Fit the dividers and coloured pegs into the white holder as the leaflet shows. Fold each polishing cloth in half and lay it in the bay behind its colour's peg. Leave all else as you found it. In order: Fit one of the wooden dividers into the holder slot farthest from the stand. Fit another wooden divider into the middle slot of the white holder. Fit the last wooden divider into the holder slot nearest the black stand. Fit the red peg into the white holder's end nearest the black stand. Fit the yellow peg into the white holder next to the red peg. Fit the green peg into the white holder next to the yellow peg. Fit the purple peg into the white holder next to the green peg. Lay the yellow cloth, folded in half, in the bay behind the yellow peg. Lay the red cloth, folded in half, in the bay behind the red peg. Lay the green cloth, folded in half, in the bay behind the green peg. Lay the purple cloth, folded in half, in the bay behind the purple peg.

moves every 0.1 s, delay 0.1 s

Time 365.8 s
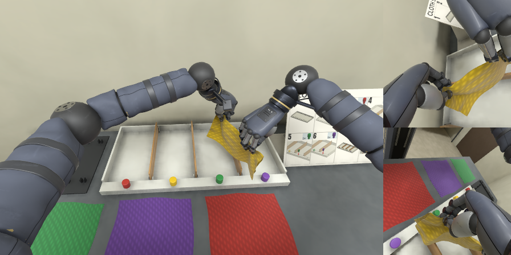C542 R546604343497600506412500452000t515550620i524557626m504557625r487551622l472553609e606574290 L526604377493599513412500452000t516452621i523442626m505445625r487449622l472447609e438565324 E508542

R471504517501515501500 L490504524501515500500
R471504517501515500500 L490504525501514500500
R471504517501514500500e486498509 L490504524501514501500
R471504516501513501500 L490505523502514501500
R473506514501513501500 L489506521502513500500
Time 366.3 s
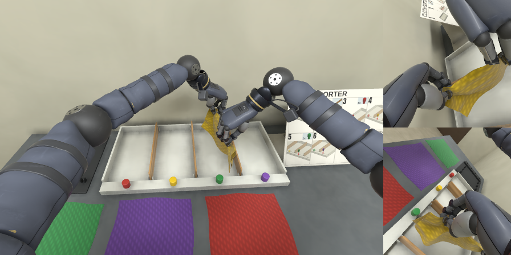C542 R530607352499600508403501478000t515550620i524557626m504557625r487551622l472553609e598575295 L521607390496599515403500477000t515452621i523442626m505445625r487449622l472447609e445567324 E508542

R475510511501510500500 L488510516501510500500
R477513508501507500500 L486514512501507500500
R479517504500504501500 L485518507501504500500
R481520501500502501500 L483521503501502501500
R482522500501501500500 L483522501
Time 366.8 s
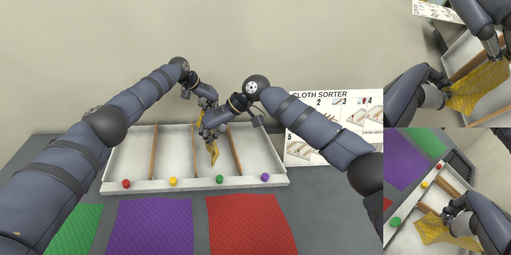C542 R517613358499600508400500494000t515550620i524557626m504557625r487551622l472553609e590578299 L515613398500598517400501494000t515452621i523442626m505445625r487449622l472447609e452568323 E508542

R483522500 L482522500
R483519499 L483519499
R483517499 L482516499
R481513499 L482512499
R481509499e488501504 L480510499499500500500
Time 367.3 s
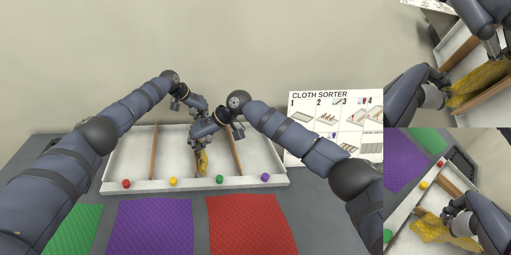C542 R507624358499600509400500495000t515550620i524557626m504557625r487551622l472553609e583583299 L505624399499598518400500495000t515452621i523442626m505445625r487449622l472447609e445574322 E508542

R481507498 L481508499
R482507499 L481508499e484503498
R483507499 L482507499e484502498
R483508499 L483507499
R485509499 L486509499
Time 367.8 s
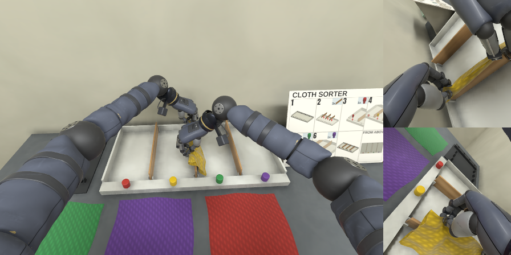C542 R497628357499600509400500495000t515550620i524557626m504557625r487551622l472553609e576584301 L495628398499598517400500494000t515452621i523442626m505445625r487449622l472447609e436577321 E508542

R486510499 L486510499
R486510499 L487510499
R486510499 L486510499
R487509499 L486510499
R488509499 L488509499
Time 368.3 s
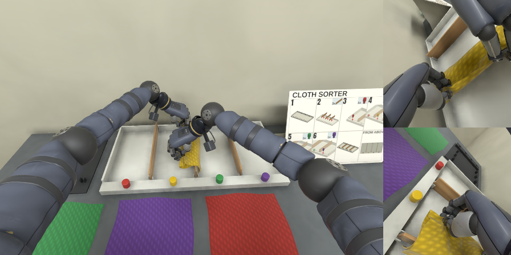C542 R489634357499600509400500495000t515550620i524557626m504557625r487551622l472553609e569586302 L487634398499598517400500495000t515452621i523442626m505445625r487449622l472447609e432580320 E508542

R493506499 L493506500
hold
hold
hold
hold
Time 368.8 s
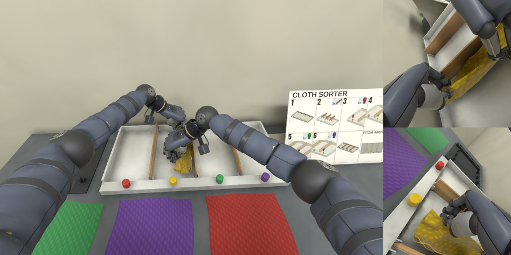C542 R486636357499600509400500495000t515550620i524557626m504557625r487551622l472553609e566587302 L484636398499599517400500495000t515452621i523442626m505445625r487449622l472447609e430581319 E508542

hold
hold
hold
R495503500 L495503499
R490507499 L490507499
R487509499 L487510499
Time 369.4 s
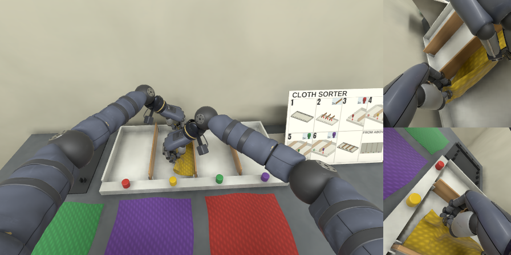C542 R484637357499600509400500495000t515550620i524557626m504557625r487551622l472553609e565588302 L482637397499598517400500494000t515452621i523442626m505445625r487449622l472447609e429581319 E508542

R487509499 L487510499
R488509499 L488509499
R488508499e489496502 L489508500
R490507499e491493504 L490507500
R492506500e494495502 L491506499
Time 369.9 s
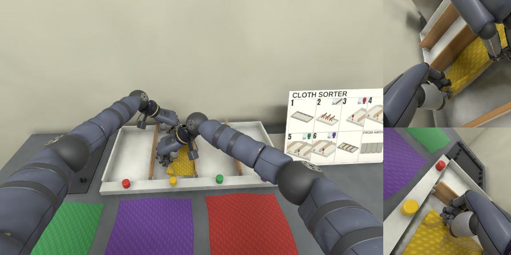C542 R478643356500600509400500495000t515550620i524557626m504557625r487551622l472553609e559589302 L476643397499598517400500494000t515452621i523442626m505445625r487449622l472447609e427584318 E508542

R494505499e495497502 L493505499
R496502500e496497502 L497503500
R498501500 L499501500
hold
hold
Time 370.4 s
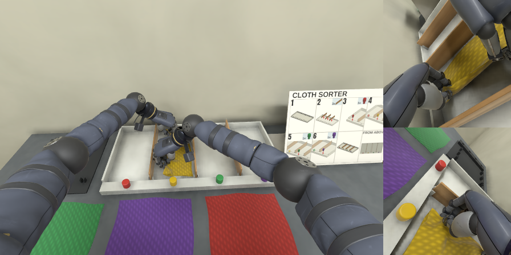C542 R475644356499600509400500495000t515550620i524557626m504557625r487551622l472553609e556586303 L473644397499599517400500494000t515452621i523442626m505445625r487449622l472447609e426585317 E508542

hold
Rt505526483i496479489m500488494 L499500500t505471482i497523490m500510495r500499500l500499500
Rt503511494i496488495m500493497r500504500l500504500e501496502 L498500500t502487493i497514495m500505498r500496500l500496500
R501499500t501487503i498503499m500504500r500508500l500510500 L498499499t501511502i499498499m499494500r501492500l500491500
R502498500t502484505i500503500m501502500r500508499l500508500 L498499499t501514503i500499500m500495501r500491500l500493500
R502498499t502472505i500511500m501511500r500513500l500510500 L498498500t501524503i500489499m500486500r501490500l501486500
R502497500t501485503i500505500m500504500r500505500l500504500 L498497500t500513502i500495500m500496500r500495500l501495500
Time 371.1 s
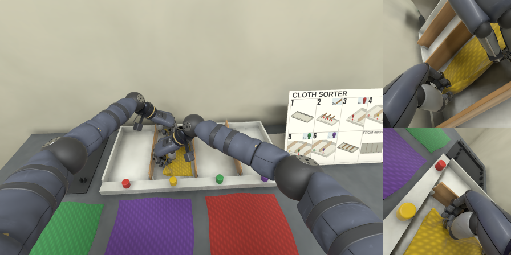C542 R476644356499600509400500495001t515542622i521559625m504559625r487557622l472561609e557585303 L473644397499598517400500495002t515459622i521442625m504441625r488443622l472440609e425585317 E508542

R500494500t500488500i500509500m500509500r500510500l500510500 L499494500t500512501i500490500m500491500r500490500l500490500
R499491499 L500490500t500505500i500495500l500494500
R497485499 L499484499t500503500
R496479500t500499500e500484506 L497480499
R495474499e502477507 L497475499
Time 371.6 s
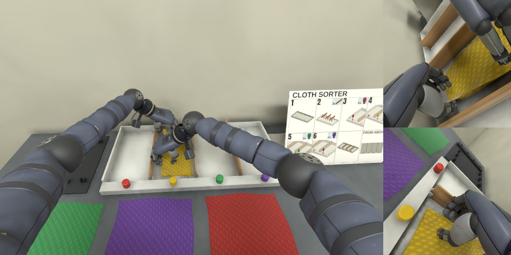C542 R476640356499600509400500495031t515524624i521570625m504570625r487570622l472572609e558584304 L472640397499598517400500495031t515476624i521430625m504430625r487430622l472428609e423583317 E508542

R497471498e504479506 L497470498
R501469497e507482505 L501468497
R505469496 L504469496
R506474494 L507474494
R506481494 L506481494e493491500
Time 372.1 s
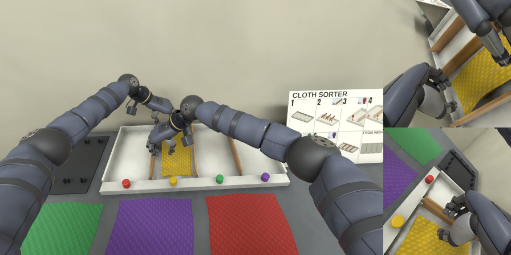C542 R475624355499600509400500495031t515524624i521570625m504570625r487570622l472572609e562573307 L472624396499598517400500495031t515476624i521430625m504430625r487430622l472428609e418577317 E508542

R503490496 L503490496e495493500
R501497499 L501497499
R500500500
hold
E498502
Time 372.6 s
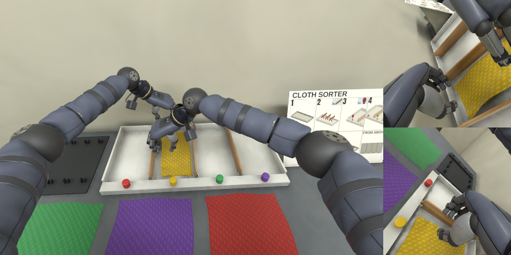C542 R477619353499600509400500495031t515524624i521570625m504570625r487570622l472572609e565571307 L473619394499598517400500495031t515476624i521430625m504430625r487430622l472428609e416575317 E508542

E481512
E452529
E421547
E403558
E405557
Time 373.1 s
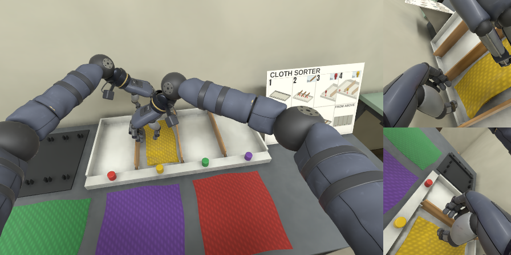C548 R457617349498600509402500479031t515524624i521570625m504570625r487570622l472572609e551569318 L447617389496598517402500478031t515476624i521430625m504430625r487430622l472428609e403573303 E499548

E428543
hold
hold
hold
hold
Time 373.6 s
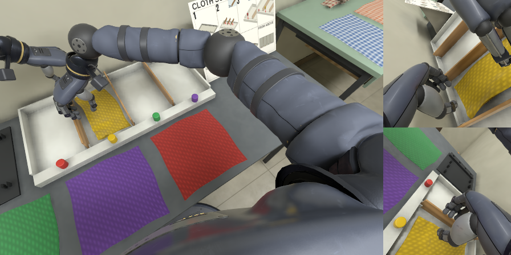C560 R418613329495600508416500446031t515524624i521570625m504570625r487570622l472572609e517565333 L395613363490598514416500446031t515476624i521430625m504430625r487430622l472428609e384569267 E478560

hold
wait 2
R505499503l500501500 L503499496t500501500r500499500
R512499506t500499500i500501500m500501500r500501500l500502500 L506499490i500499500m500499500r500498500l500499500
R521498510499500500500 L511499482499500499500
R528498513499500499500t500498500i500502500m500502500r500503500l500502500 L517498475t500502500i500498500m500498500r500498500l500498500
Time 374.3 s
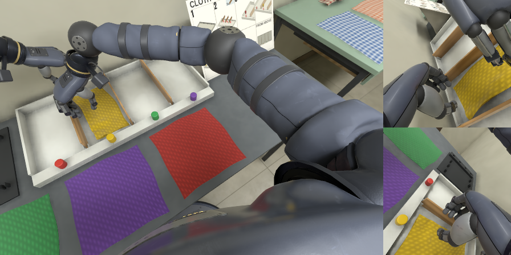C560 R420613330495600508416500445032t515523624i521570625m504570625r487570622l472573609e519565334 L395613360490598514416500445032t515477624i521430625m504430625r487429622l472427609e382569264 E478560

R536498517499500499500r500502500e532497511 L520497469498500498500t500502500l500498500
R541497519t500497500i500503500m500503500r500503500l500502500 L523497465497500498500t500503500i500497500m500498500r500498500l500497500
R543497521499500499500i500502500m500502500 L524497463497500498500
R544498520t500497500i500502500m500503500r500502500l500503500 L525497463497500498500t500503500i500497500m500497500r500498500l500497500e487498473
R542498519499500499500 L526498464497501498500m500498500r500498500
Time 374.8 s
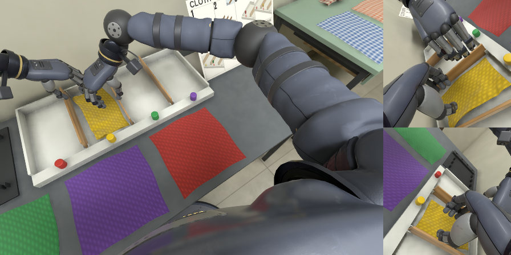C560 R439611339496600506416500445038t515521624i521573625m504573625r487574622l472576609e537565339 L406611343493599511416500445037t515479624i521427625m504427625r487426622l472424609e374571250 E478560

R540498517499500499500t500497500i500502500m500502500r500502500l500503500 L528498466497501498500t500503500i500498500m500497500r500497500l500498500
R537499513498500499500t500498500 L532499470498500498500r500498500
R535500509t500498500i500503500m500502500r500503500l501502500e531499499 L535500473498500498500t500503500i500498500m500498500r500498500l500498500
R533502505499500499500e529499498 L538500475497500498500t500502500
R531503503499500498500t500498500i500503500m500503500r500503500l500502500e526500497 L541501477497500498500t500502500i500497500m500498500r500498500l500497500
